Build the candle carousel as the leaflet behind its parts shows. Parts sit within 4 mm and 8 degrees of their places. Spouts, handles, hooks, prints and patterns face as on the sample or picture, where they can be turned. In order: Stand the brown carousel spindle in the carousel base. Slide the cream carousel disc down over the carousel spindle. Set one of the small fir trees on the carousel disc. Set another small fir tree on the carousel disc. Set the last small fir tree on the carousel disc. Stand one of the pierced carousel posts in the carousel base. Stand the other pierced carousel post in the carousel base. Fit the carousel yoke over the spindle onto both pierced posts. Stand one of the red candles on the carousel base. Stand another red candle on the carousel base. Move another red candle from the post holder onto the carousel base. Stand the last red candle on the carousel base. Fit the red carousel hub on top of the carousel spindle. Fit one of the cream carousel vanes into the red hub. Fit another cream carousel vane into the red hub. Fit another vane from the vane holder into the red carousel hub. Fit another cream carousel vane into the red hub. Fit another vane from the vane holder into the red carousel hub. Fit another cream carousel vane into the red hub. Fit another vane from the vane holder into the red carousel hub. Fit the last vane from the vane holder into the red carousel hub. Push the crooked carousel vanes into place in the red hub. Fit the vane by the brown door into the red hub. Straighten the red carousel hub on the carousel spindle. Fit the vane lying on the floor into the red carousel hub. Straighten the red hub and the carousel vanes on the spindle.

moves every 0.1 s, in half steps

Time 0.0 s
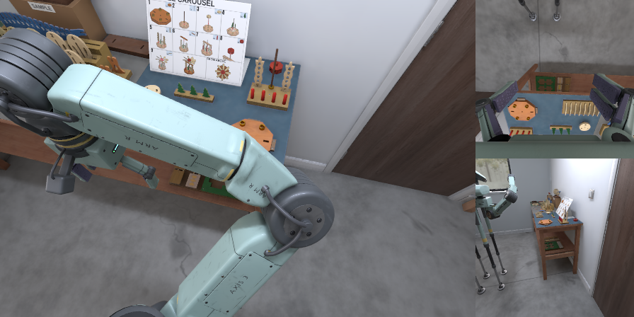C559 R448603301500600500402500521120e525586281

hold
R500494500
R500480500e500482500
R500468500e500466500
R500464500e502460499
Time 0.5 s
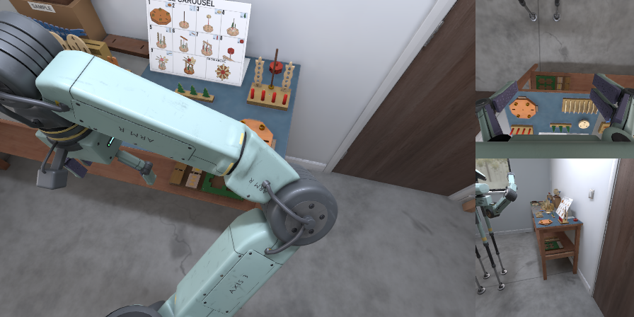C559 R448598301500600500402500521120e524582281

R500478500e502474499
hold
R500498500
hold
hold
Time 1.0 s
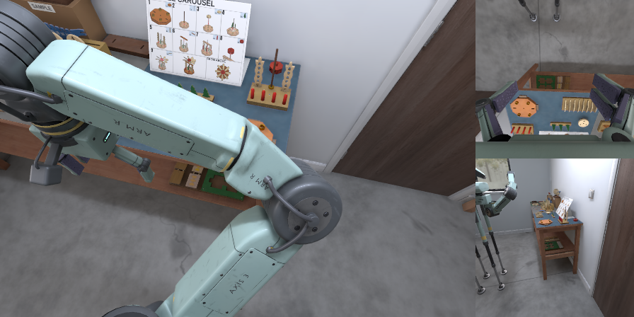C559 R448596301500600500402500521120e525579281

hold
R492492494498502507500
R484482488494504514500
R476466478486508523500
R471454469479510532500
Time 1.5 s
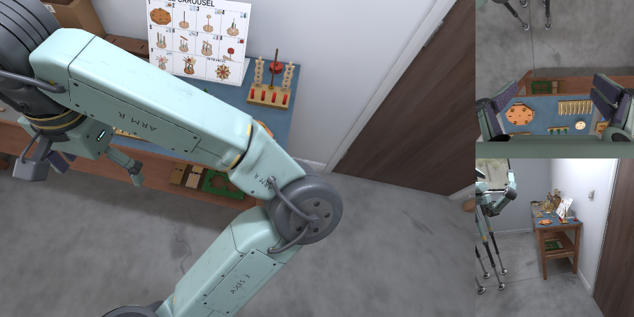C559 R444591298487599494404489525120e525579280

R475440462471510539500
R482432457463508541500
R493428458456508539500e517524501
R507432464454504534500e517526501
R521436472452500528500e515532508
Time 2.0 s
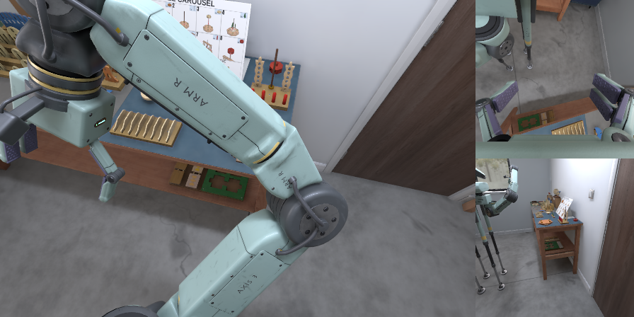C559 R443573287455581463413470539120e529584281

R533440479449498525500e514538512
R543448490445494520500e511540515
R554452497444490516500e509540516
R562460509445486511500
R569466520444482510500
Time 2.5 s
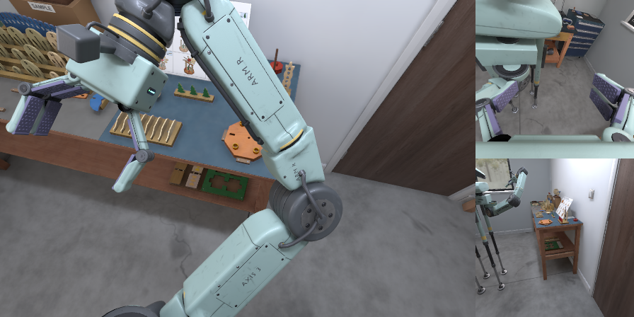C559 R456560287449546427414478546120e531595285

R571480532445480505500
R573488537448476502500e476590562
R572496540453470498500e431640606
R568506541458468495500e395652618
R561508533466464486500
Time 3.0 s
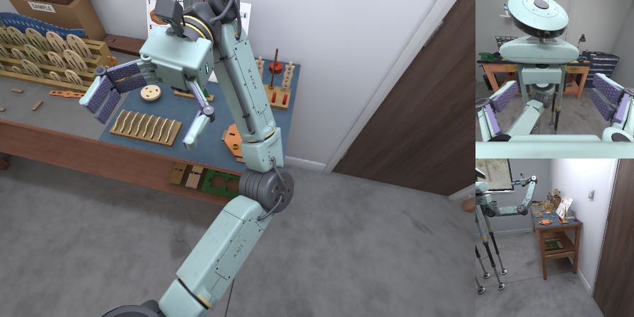C559 R475558297469510405405496530120e520621304

R558504517477460480500
R554498497492458475500e335570581
R548498487505456471500e322544572
R545498477517458469500e355502545
R547498464530460469500e385470529
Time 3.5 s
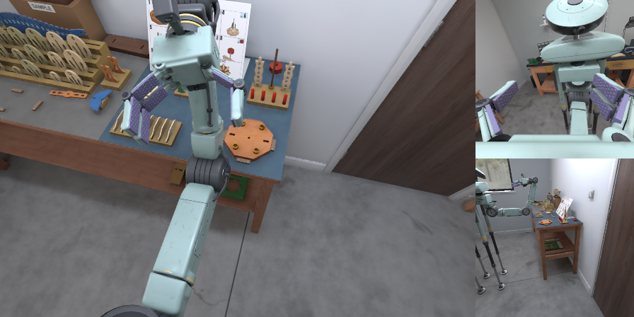C559 R489558294508514401402521496120e486633320

R546504466537464471500e392464518
R545510475541466472500e390458512
R544520488545470475500e390454504
R544532500551472477500e387450496
R540538512555476480500e389450487
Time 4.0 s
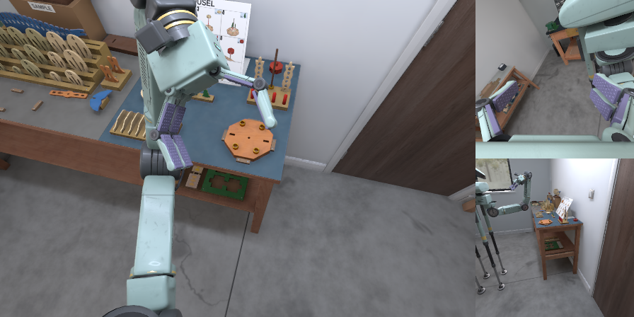C559 R500563291540545420414548484120e459623322

R532542521555482487500e397452481
R526552534554486491500e406454476
R515558546558488496500e404452468
R501562554558492502500e406450461
R487568565559496508500e405446453
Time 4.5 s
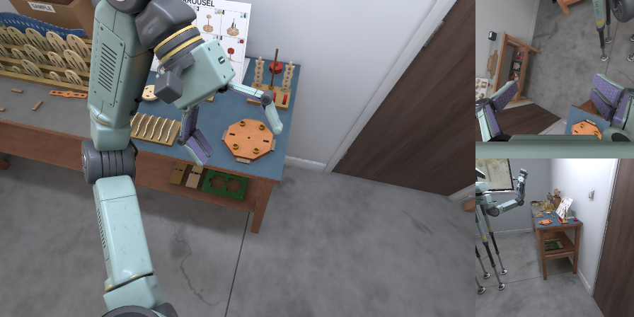C559 R505577302549575455417556503120e434611315

R472570570555502514500e414448448
R458568570550504519500e421452445
R453560562543506522500e435460449
R451548551534506521500e447466454
R457538541524506517500e460470460
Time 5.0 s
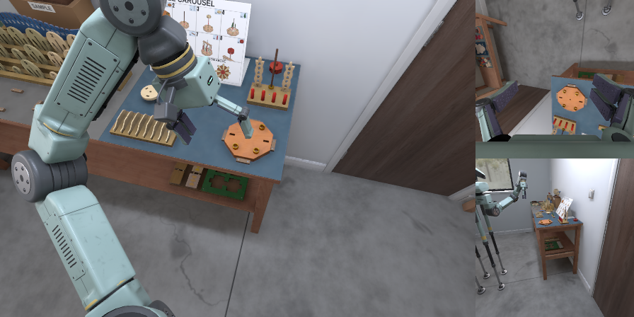C559 R494593319533593485410536525120e415600303

R469524527514504512500e470472466
R482514514509502510500e481474473
R491506505e491486486
Re496494495
hold
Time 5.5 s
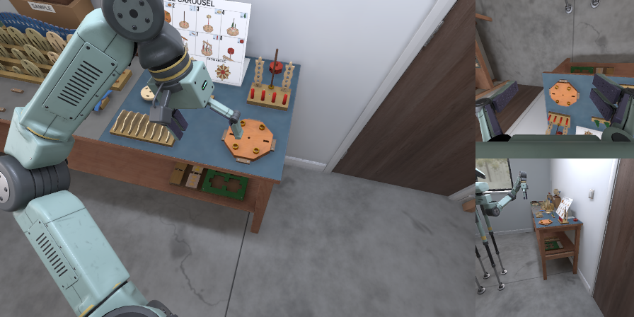C559 R490596322528595490409530529120e411595297

hold
R506506511502500499460e500488494
R512512524504500501460e498478486
R517520541507498502460e507482496
R523526553511496503460
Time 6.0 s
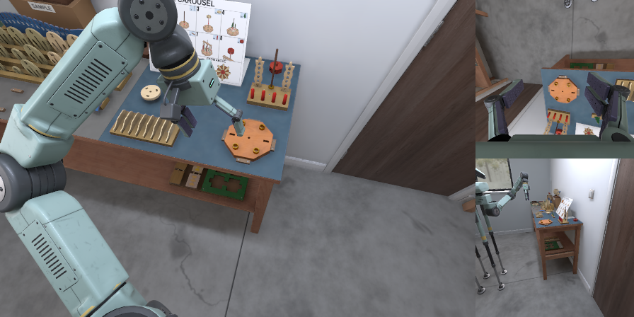C559 R493599328527596494409528529102e411592296

R526528561514496504460
R526528561514496504460
R522522548511496503460
R515516533507496502460
R507508517504498501460
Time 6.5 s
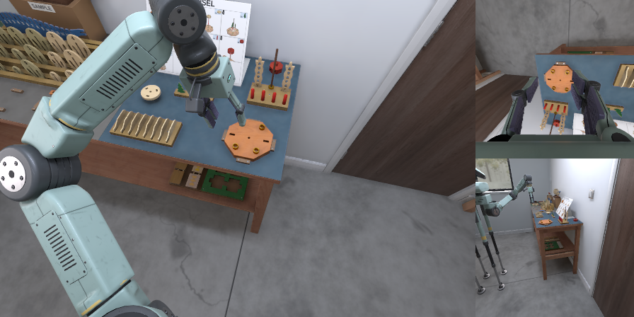C559 R498604340525597503407523528056e416593300

R501502504502500499466
R500500500
hold
hold
hold
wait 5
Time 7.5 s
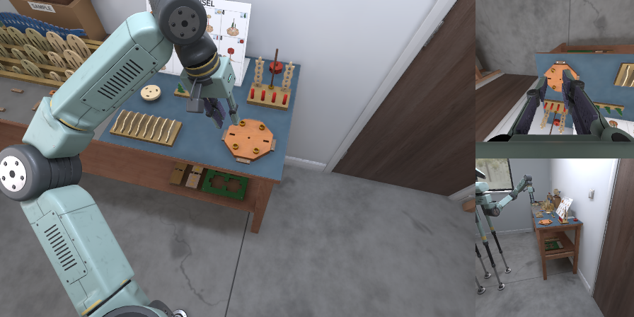C559 R498605340525597503407523529027e416593300

B504500499
B517501495
B532502491
B543503488
B542503488
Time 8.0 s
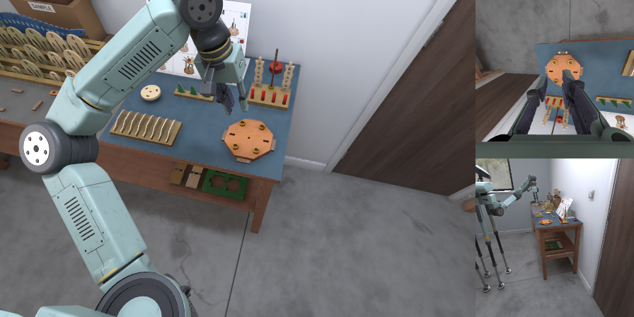C559 R505605353525597503408523531027e421593312

B532503491
B516502496
hold
hold
hold
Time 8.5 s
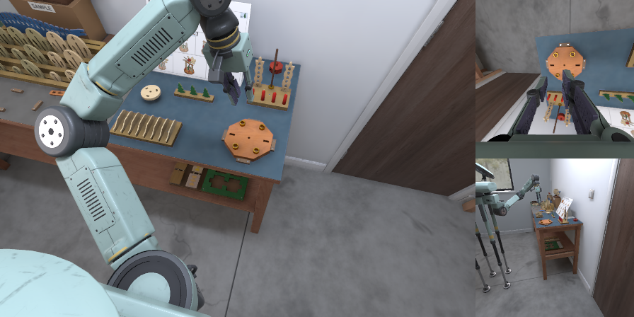C559 R507604358525597502408523532027e424593321

hold
hold
hold
R506506511
R512512525503500501500
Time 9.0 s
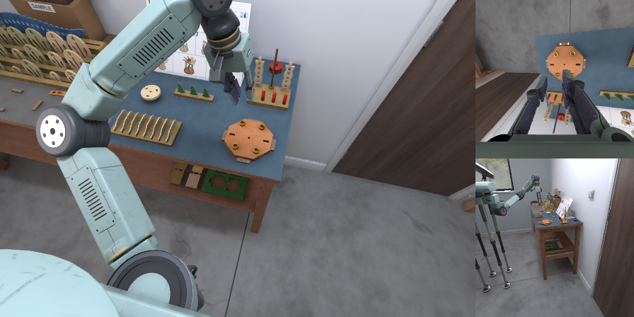C559 R508605360525597502408523532027e424593321

R523524545507498502500
R531532564511496503500
R539540582516494503500
R543544589521494506500
R545548595523494505500
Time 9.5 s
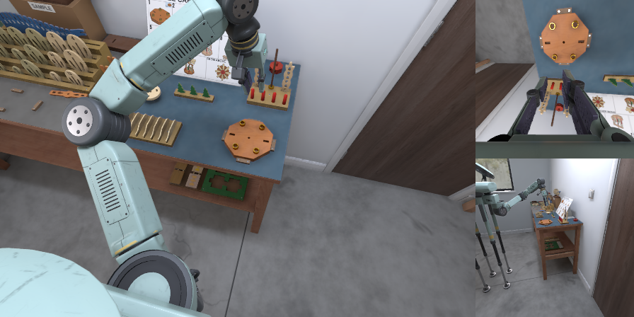C559 R517615379521597515406515531027e433595327

R545546595521494506500
R546546597521492506500
R545546595523492507500
R545548595523492507500
R545546593521494506500
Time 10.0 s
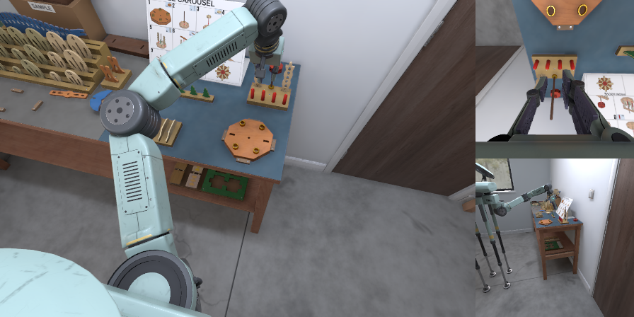C559 R529627404513593533404504527027e448597334

R541542590518494505500
R533534578514496504500
R522522556
R514512536
R506506517
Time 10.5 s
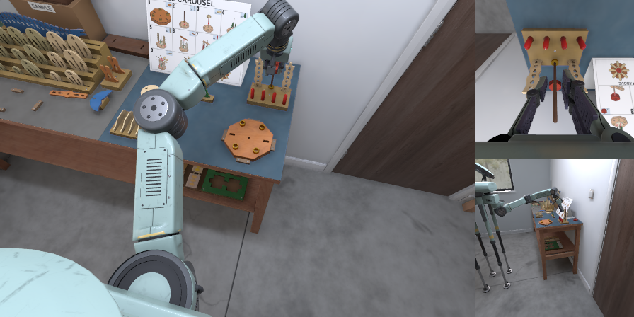C559 R536634419510591540403500525027e462601337

R502502508
hold
R501500502
hold
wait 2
R501502510
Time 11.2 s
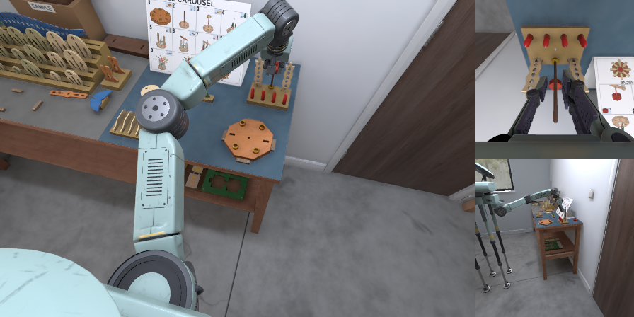C559 R536634420510591541403500525027e463601338

R504506520
R509510533
R510512539502500499500
R507510535
R507508527
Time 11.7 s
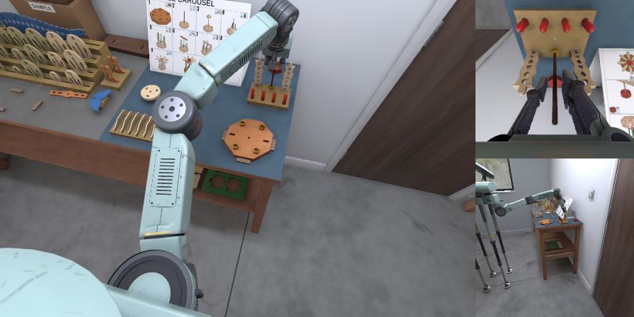C559 R538637428510591541403500525027e471603338

R505504515
R502502508
hold
hold
R500502500500500500473
hold
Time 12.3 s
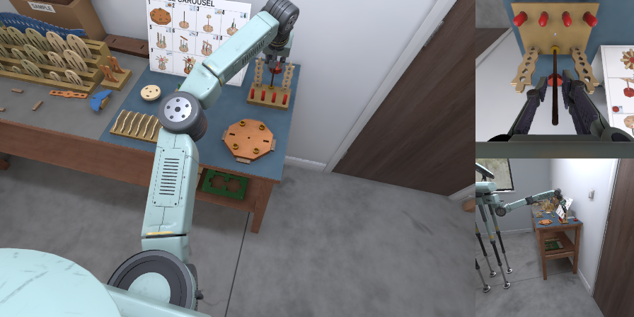C559 R538637430510591541403500525027e474604338

R500500500
hold
hold
hold
hold
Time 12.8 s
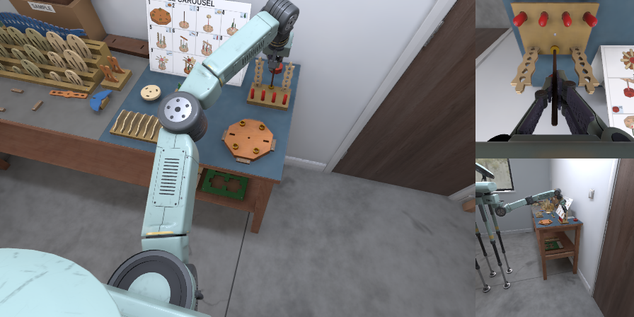C559 R538637430510591541403500525006e474604338

hold
hold
hold
hold
hold
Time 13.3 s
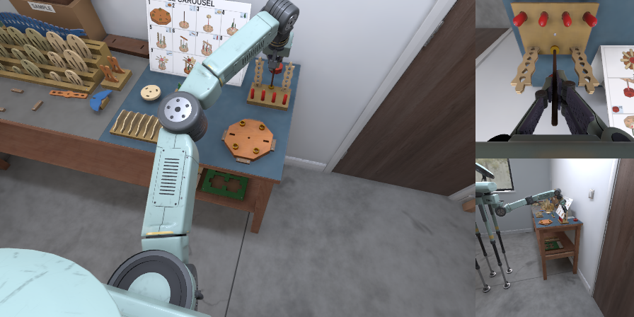C559 R538637430510591541403500525006e474604338

R500488500
R499474498
R496452489
R491436478
R480430456
